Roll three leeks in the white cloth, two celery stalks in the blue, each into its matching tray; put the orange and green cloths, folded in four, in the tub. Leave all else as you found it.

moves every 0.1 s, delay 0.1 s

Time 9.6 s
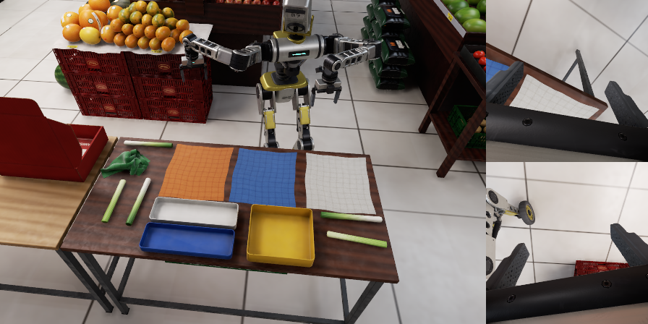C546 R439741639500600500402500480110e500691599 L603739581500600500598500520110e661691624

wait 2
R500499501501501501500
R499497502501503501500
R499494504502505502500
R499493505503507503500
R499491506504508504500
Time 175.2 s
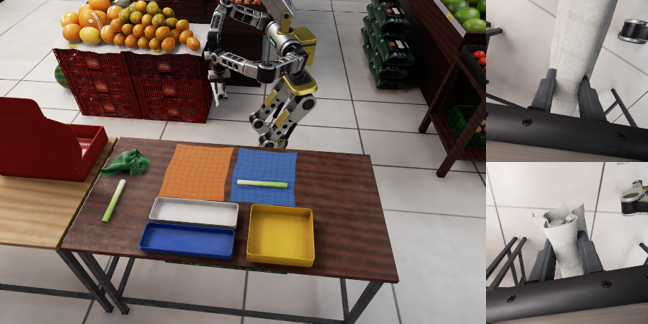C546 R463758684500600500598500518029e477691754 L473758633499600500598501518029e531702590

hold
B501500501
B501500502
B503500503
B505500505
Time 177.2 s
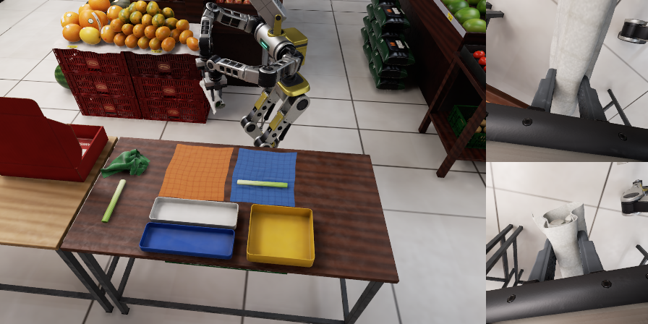C546 R453758666500600500595500530029e458691738 L469759617500600500595500530029e532702581

B501500501
B502500502
B503500504
B505500506
B506500508
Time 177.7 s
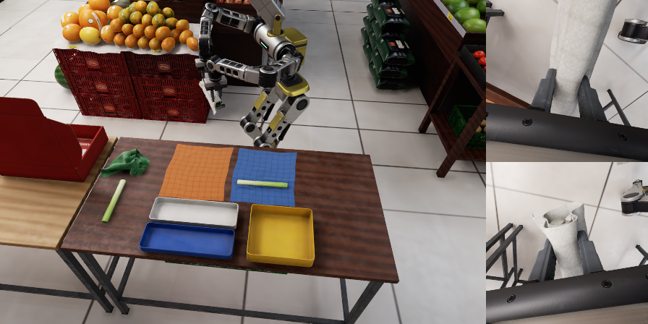C546 R453758664500600500595500531029e456691735 L469758616499600500595501531029e532702580

B507500509
B508500510
B510500511
L500500500 B510500512
B510501513
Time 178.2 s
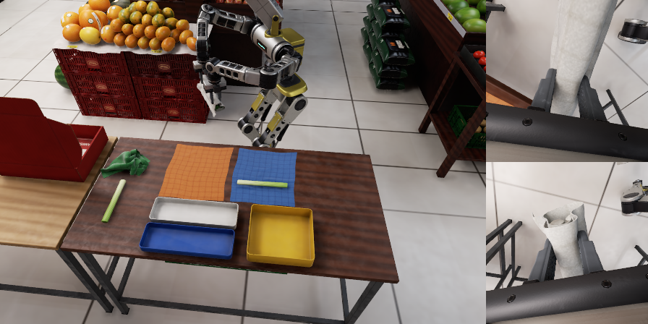C546 R450758659500600500594500534029e452691731 L468758611499600500594501535029e532702578

B510501513
B510500512
B509500511
B508500511
B507500510
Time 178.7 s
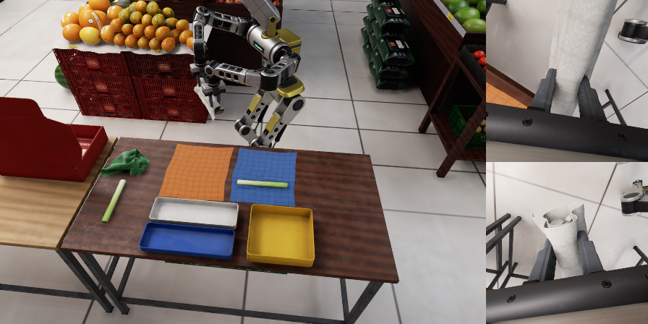C546 R447758652500600500592500539029e446691723 L467759604500600500592500539029e533702574

B506500508
B505500506
B504500504
hold
B501500501
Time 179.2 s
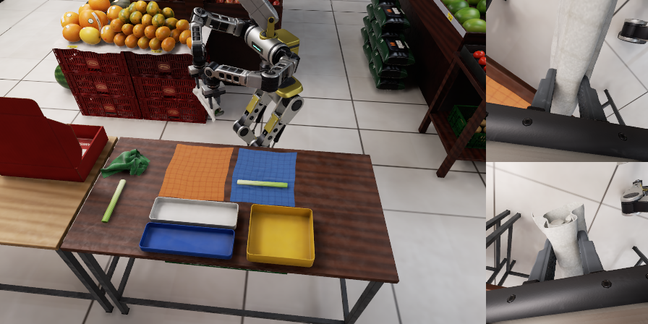C546 R446758648500600500591500541029e442691719 L467759601500600500591500541029e534702572

B501500502
B503500504
B505500506
B506500508
B507500509
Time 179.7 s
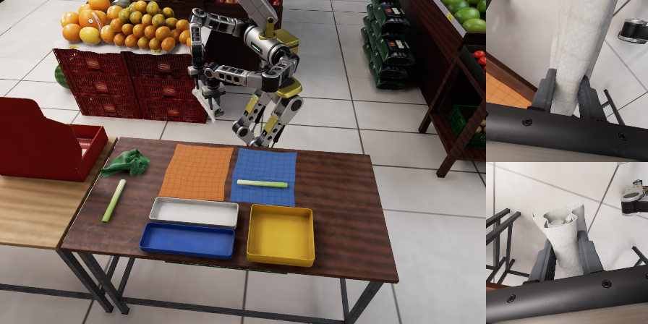C546 R445758645500600500591500542029e441691717 L467759599499600500591500542029e534702571

B508500510
B510500512
B510500513
B510500513
B510500512
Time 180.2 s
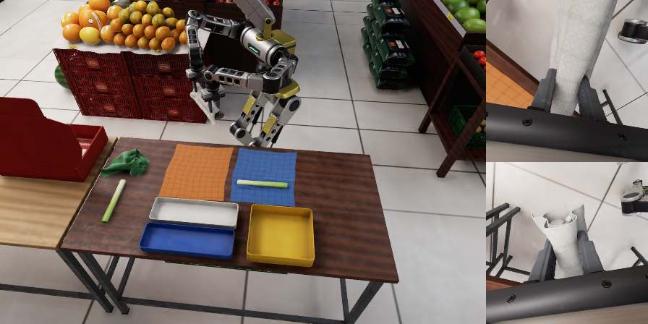C546 R443758638500600500589500546029e436691710 L467759593499600500589500546029e535702569

B510500512
B509500512
B508500511
B507500509
B506500507
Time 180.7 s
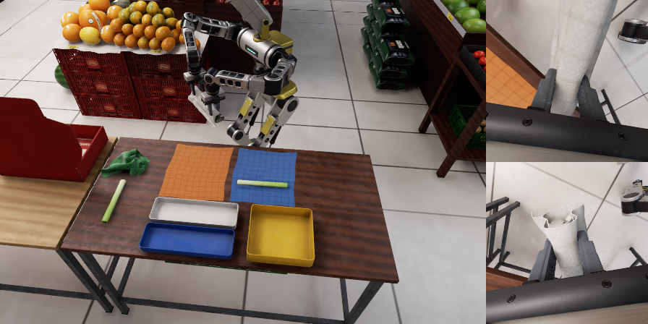C546 R441758631500600500587500550029e430691702 L467759587499600500586500550029e536702566

B505500506
B503500504
hold
B501500501
B502500502
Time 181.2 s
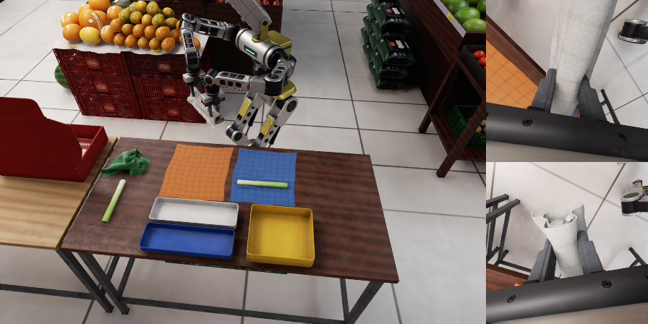C546 R441758629500600500586500551029e428691699 L467759585499600500586500552029e537702564

B504500504
B505500506
B506500508
B507500510
B509500511
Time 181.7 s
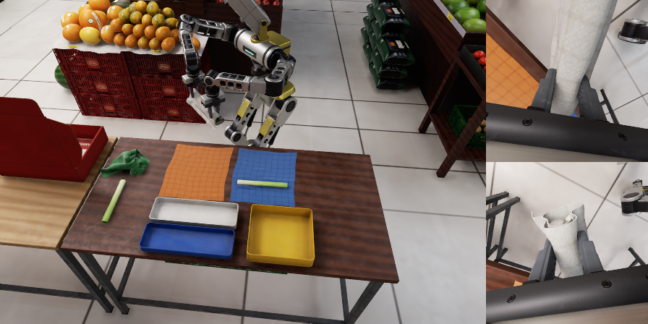C546 R440758625500600500584500554029e426691694 L468759581499600500584501554029e538702562

B510500512
B510501512
B510501512
B510500513
B509500513
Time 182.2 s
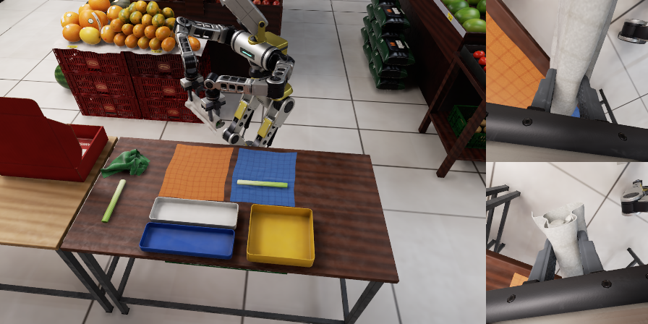C546 R438758616500600500582500558029e421691685 L468759574499600500582500558029e539702559

B509500511
B508500510
B507500509
B506500508
B505500506
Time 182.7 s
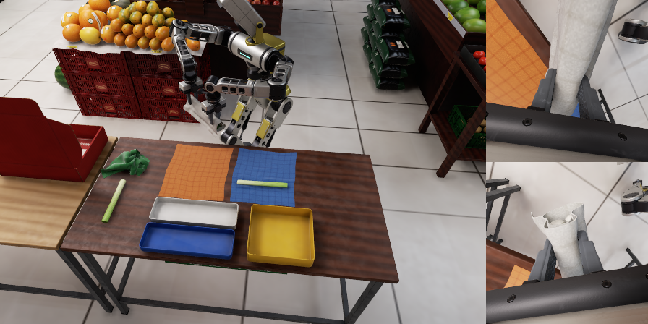C546 R438758610500600500579500561029e418691679 L469759569499600500579500561029e541702557

B503500504
hold
B501500501
B502500502
B503500504
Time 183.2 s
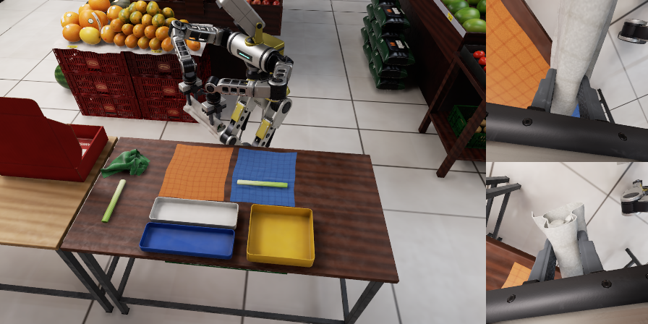C546 R438758609500600500579500561029e417691677 L470759568499600500579501562029e541702556

B505500506
B507500508
B508500510
B508500511
B509500512
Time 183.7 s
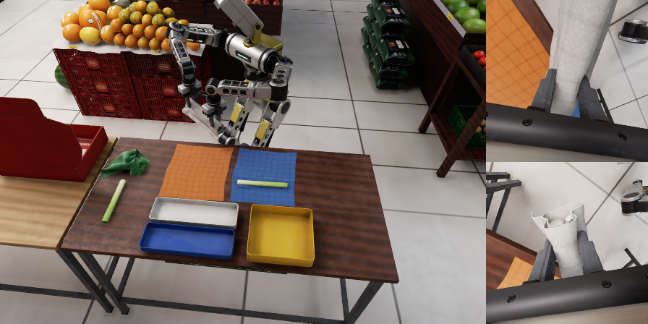C546 R437758603500600500577500564029e414691671 L470759564499600500577500564029e542702554

B510500512
B510500513
B510500513
B510500512
B509500511
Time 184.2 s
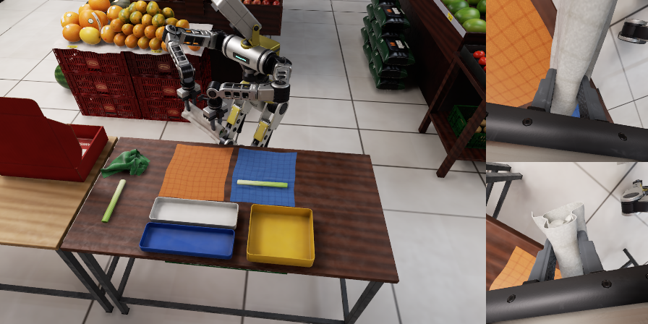C546 R437758595500600500574500568029e411691661 L472759557499600500574501568029e544702551

B508500510
B507500509
B506500507
B504500506
B503500504
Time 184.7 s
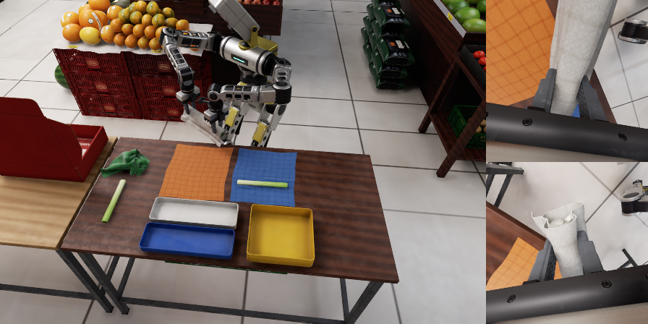C546 R437758590500600500571500570029e409691655 L473759553499600500571500570029e546702549

hold
B501500501
B502500502
B504500505
B505500507
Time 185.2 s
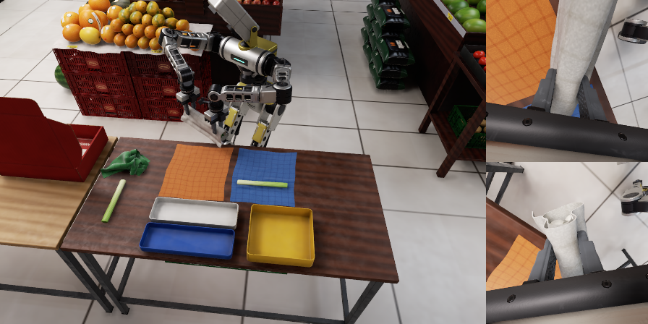C546 R437758588500600500571500571029e408691653 L474759552499600500571501571029e546702549

B506500508
B508501509
B509501511
B510500512
B510500513
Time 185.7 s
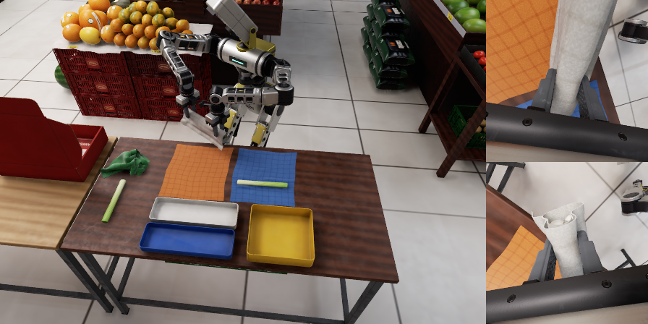C546 R437758582500600500568500573029e407691647 L475759547499600500568500573029e548702547

B510500513
B510500512
B509500512
B509500511
B508500510
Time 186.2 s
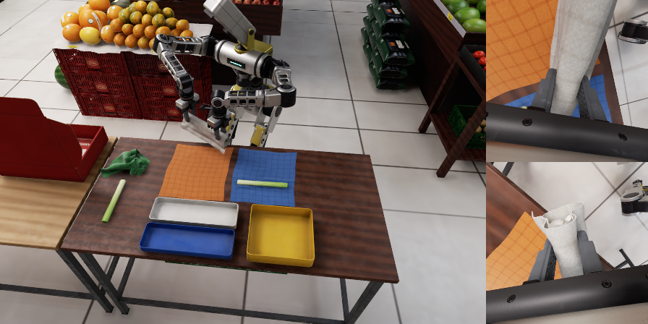C546 R438758575500600500565500576029e404691638 L478759541499600500565500576029e550702544

B507500509
B505500507
B504500505
B503500503
hold
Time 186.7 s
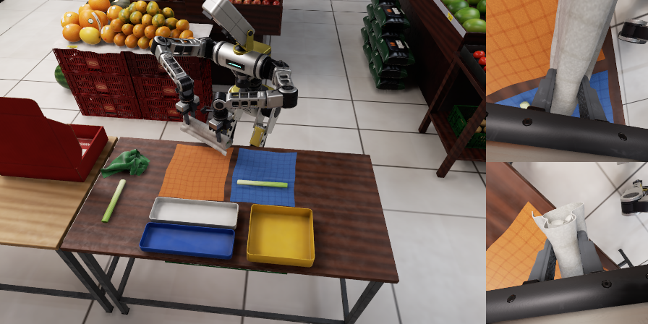C546 R439758570500600500563500578029e403691631 L479759538499600500563500578029e551702543

B501500501
B501500502
B502500504
B504500505
B505500506
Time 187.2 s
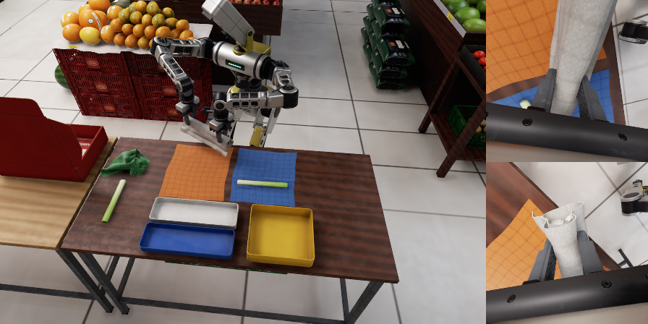C546 R439758568500600500562500579029e403691629 L480759537499600500562501579029e552702542

B506500508
B507500509
B509500510
B510500511
B510500513
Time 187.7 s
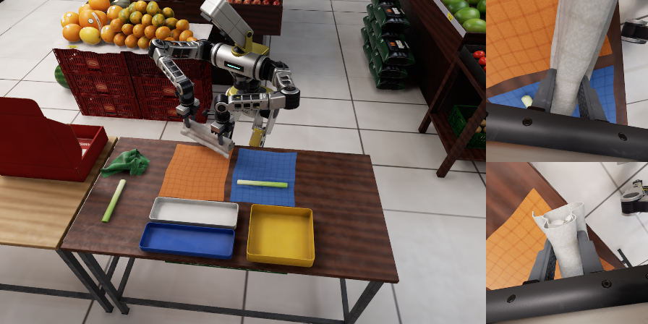C546 R440758562500600500559500581029e401691622 L482759532499600500559501581029e554702540

B510500514
B512500515
B513501516
B513501517
B514500518
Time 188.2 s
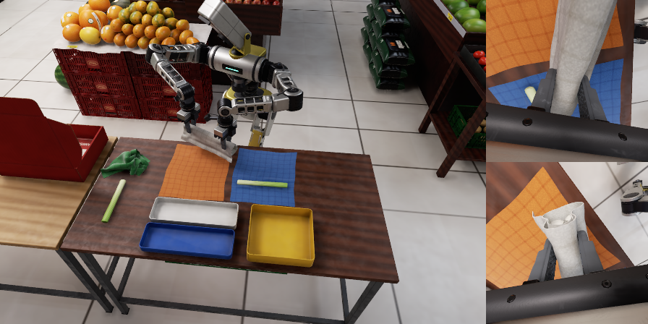C546 R442758552500600500554500584029e400691610 L486759525499600500554500584029e557702537

B515500518
B515500519
B516500520
L501499500 B516500521
B516501521
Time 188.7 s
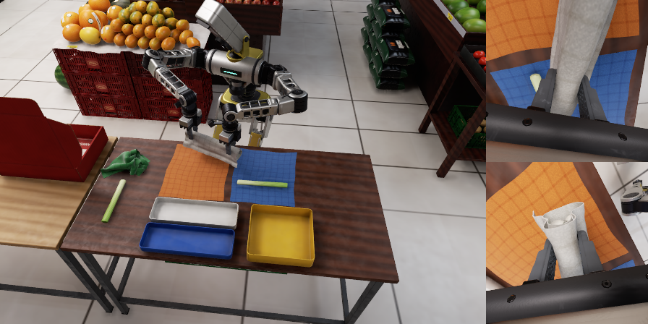C546 R446758540500600500548500588029e400691595 L491759516499600500547501588029e562702534

B517501521
B517500521
R500500500 B517500521
B517500522
B518500522
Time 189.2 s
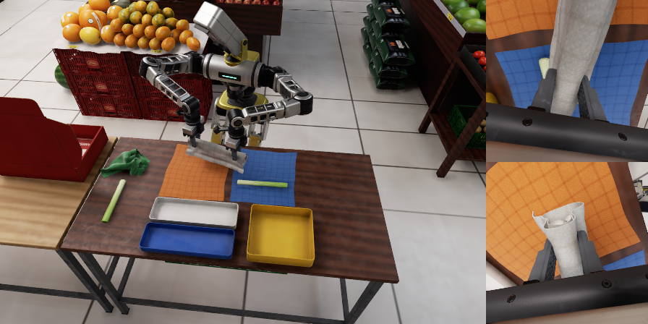C546 R450758529500600500541500591029e400691581 L497759508499600500541500591029e566702531

B517500522
B517501521
B517501521
B517500521
B516500520
